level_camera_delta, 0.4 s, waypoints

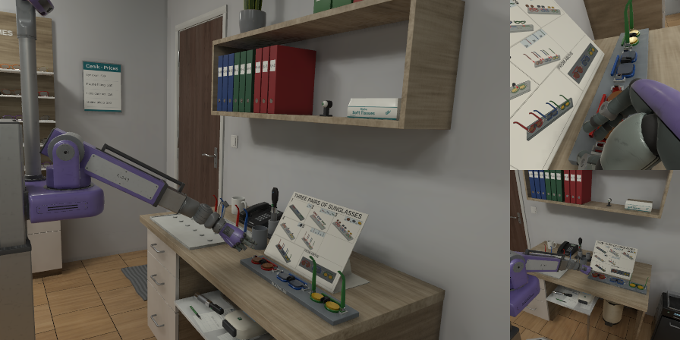R 5 539 1525, 65 60 46, 54 6 -84, 20, tips 15 30 122, 24 65 123, 6 65 123, -8 31 79, -18 32 70. Base. Camera 618, 1 15 99, 100 -4 0

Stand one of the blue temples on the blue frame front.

R500500500500500500501t500500500i500500499m500500500r500500499l500500500 B511600500
